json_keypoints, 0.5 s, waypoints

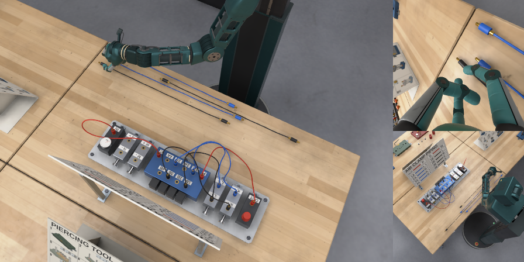R 334 -498 53, 6 -64 -76, -1 76 -64, 30, tips 0 29 106, 18 10 152, -17 10 152. Base. Camera 975 245 1233, -40 -19 -90, -46 89 2
{"arm": {"points": [327.1, -420.8, 144.4, 334.5, -516.9, 68.7, 334.1, -479.0, 36.8], "thumb": [0.0, 29.3, 106.2], "index": [17.5, 10.1, 152.0], "middle": [-17.0, 9.8, 152.3]}, "base": [0.0, 0.0, 0.000]}

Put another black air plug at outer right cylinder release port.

{"arm": {"points": [320.5, -420.8, 133.5, 328.3, -519.2, 60.9, 325.4, -482.7, 27.8], "thumb": [0.0, 29.1, 105.6], "index": [17.4, 10.1, 152.0], "middle": [-17.4, 10.0, 151.9]}}
